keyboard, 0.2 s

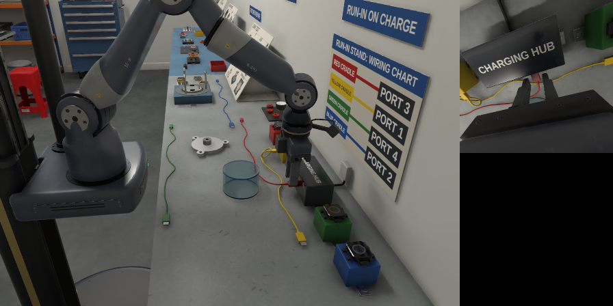R 155 476 758, 0 100 1, 9 1 -100, 27. Base. Camera 1379, 0 47 88, 100 0 0

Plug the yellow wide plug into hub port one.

> a1 r25 s9 e6
